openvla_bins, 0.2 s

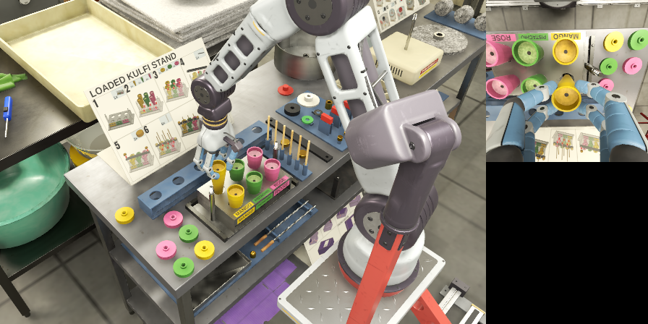R -67 13 1186, 0 72 70, -71 49 -51, 25, tips 19 -22 146, 18 20 146, -18 19 146, -18 -21 146. Camera 992, 0 -71 -70

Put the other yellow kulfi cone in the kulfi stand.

128 141 140 128 128 128 22 128 128 128 128 128 128 128 128 128 128 128 128
